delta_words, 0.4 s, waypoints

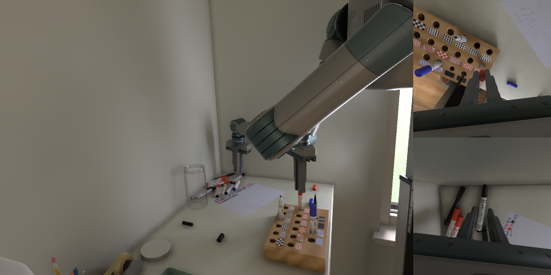R 138 474 1313, -3 99 15, 80 12 -59, 26. L 311 396 857, 0 100 0, -14 0 99, 14. Base. Camera 530, -2 21 98, 100 8 0

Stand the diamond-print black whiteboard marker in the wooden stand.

R left 1 down 40 away 4 L right 0 close 5 B500500500
